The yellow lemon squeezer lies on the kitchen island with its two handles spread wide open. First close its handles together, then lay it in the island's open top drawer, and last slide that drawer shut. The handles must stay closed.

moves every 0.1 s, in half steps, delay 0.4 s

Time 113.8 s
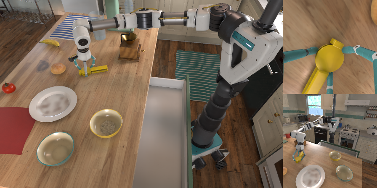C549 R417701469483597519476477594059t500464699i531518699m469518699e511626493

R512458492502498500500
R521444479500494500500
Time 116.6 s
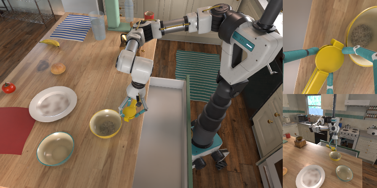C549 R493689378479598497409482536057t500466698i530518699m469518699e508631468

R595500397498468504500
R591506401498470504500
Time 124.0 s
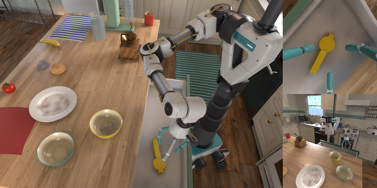C549 R535705338478596486403476492080t500453699i540523700m460523699e518638430

R554502504494508502500t500512500i490494500m510494500e510518494
R578504506490510504500t500512500i489494500m510494500e516526488
R604506509488512504500t500512500i489494500m510494500e521532479
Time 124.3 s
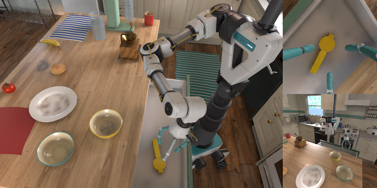C549 R535705338478596486403476492080t500453699i540523700m460523699e518638430

R622506510484514506500t500511500i489494500m510494500e527532469
R630508512484514504500t500511500i489494500m510494500e535530459
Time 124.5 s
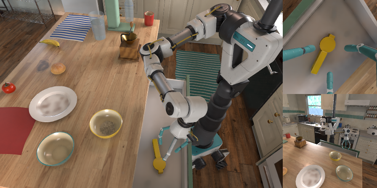C549 R537704338478596485403476493073t500457699i537521700m462522699e518639430

R634508512482516505500t500511500i489494500m510494500e532508449
R630510512482516505500t500509500i495497500m510495500e532486437
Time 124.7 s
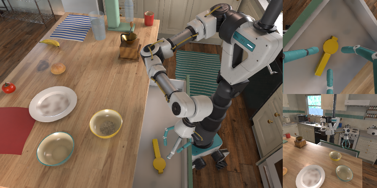C549 R542705338476596484403475496057t500466699i530517700m469518699e520641429

R622518512484514504500t500504500i496497500m504498500e536482433
R600534511486512502500t500499500i499499500e538502447
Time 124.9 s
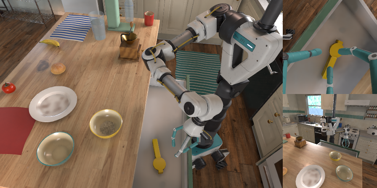C549 R552705339474595480404473501041t500474699i523513700m476514699e522643427

R576552508486512502500t500505498i492495497m506496498e539528467
R548576506488510502500t500502500i499500500m502499500
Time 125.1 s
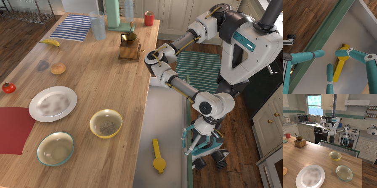C549 R563706339472593477404472507026t500481699i516509700m482510699e525645423

R524592503490508502500t500503499i495497498m505497498
R508606504492506500500t500508498i489493496m511494496
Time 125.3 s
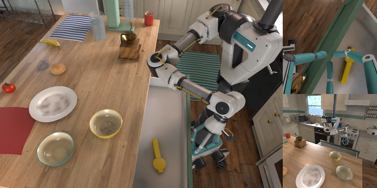C549 R573707340469591473405471513017t500485699i513508700m487508699e528643416

R500608502492506500500t500499501i503501501m498501501
R494602504492504500500
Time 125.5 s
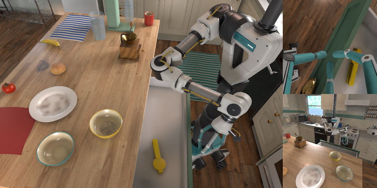C549 R581711341467590471406471517014t500486699i511506699m488507699e531645413

R488590504494504500500e507544530
R476570505496502500500
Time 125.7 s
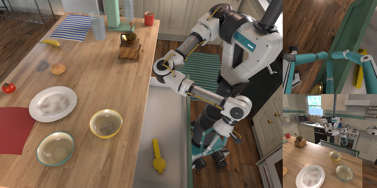C549 R583719341465588469407471521010t500488699i509505699m490506698e534649412

R464548505i500501500
R450526508498500502500
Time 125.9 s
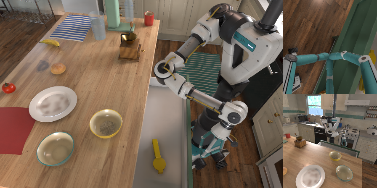C549 R583728341465588467407471523001t500491698i505502697m494503697e535653414

R436510510500500506500
R424502510504498512500
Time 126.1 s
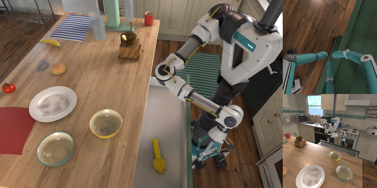C549 R582736341464587466407471525013t500487699i511506699m489506699e536657416

R414500513508496516500
R396500513513496522500m500505501
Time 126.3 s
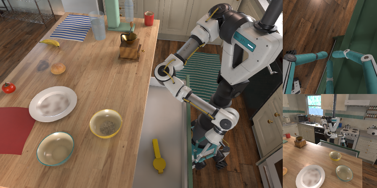C549 R579741342464587466408471526014t500487699i512506699m488506699e535659419

R386500514515494526500i501504501
R386498514517494527500m500509501
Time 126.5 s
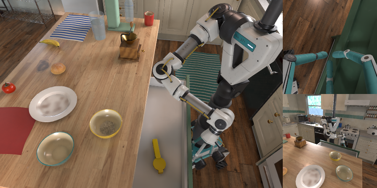C549 R574743342463586465408470526014t500487699i511507699m488506699e533658421

R390498515517494529500i501500500m500508501
R392500515517494527500m500507501
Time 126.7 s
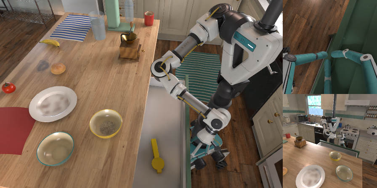C549 R568743343460585466409466524012t500487699i511504699m488500698e531656422

R392500513517494527500m500505501e482472507
R394500513517494525500e484476508
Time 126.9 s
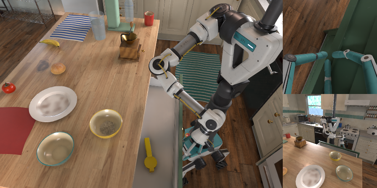C549 R558743345454584469411459521013t500487699i511507699m488502699e528652423

R396498513515494524500m499506501
R402498513513496518500
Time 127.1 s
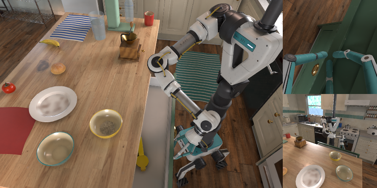C549 R548743346448581473415451518014t500487699i512507700m489506699e526649423

R410498513508498512500
R418498513m498504501
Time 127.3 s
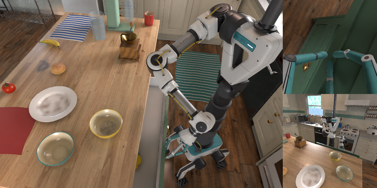C549 R539743348442578475418444513013t500487699i512507699m489506699e525646424

R428498510m497503501
R436498508m497502501
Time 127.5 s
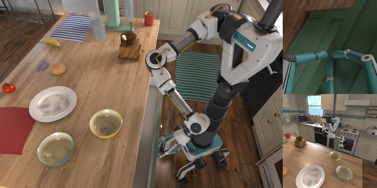C549 R529743349437575478422438509013t500487699i512507699m490507699e523645425

R444498508m497502501
R452498507m497501501
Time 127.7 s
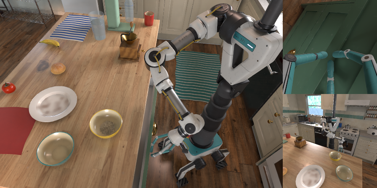C549 R521743351434573480425434507014t500487699i512507699m490509699e522643426

R456498507m497500501
R462498505
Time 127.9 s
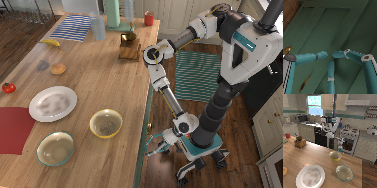C549 R514743352434572480426434506014t500487699i512507699m489509700e520641428

R468498505m497501501
R474498503m498501500
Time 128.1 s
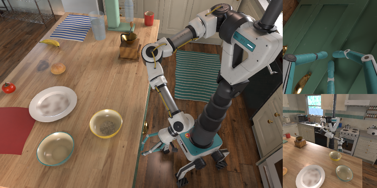C549 R509743353434572480426434506015t500487699i512507699m489509700e519640431

R480498503m501499499
R486498500m502498499
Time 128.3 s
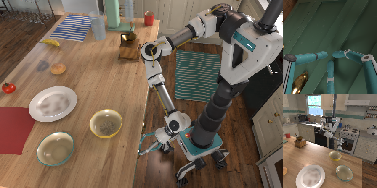C549 R505743353434572480426433506014t500487699i512507699m489508700e518639432

R492498500
R496498500
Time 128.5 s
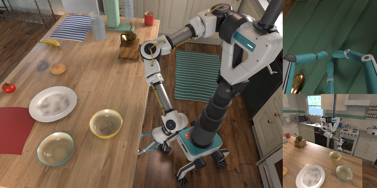C549 R502743354434572480426433506016t500487699i512507699m487509700e517638434

hold
hold
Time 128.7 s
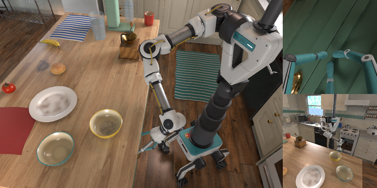C549 R500743354434572480426434506016t500487699i512507699m487509700e516638434

hold
R508500498t500494500i505503500m493506501
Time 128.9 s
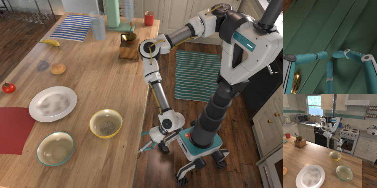C549 R499743354434572480426434506014t500487699i512507699m489506699e516637435

R518498495t500488500i509506500m487510501
R536494495t500485500i513508500m480515501
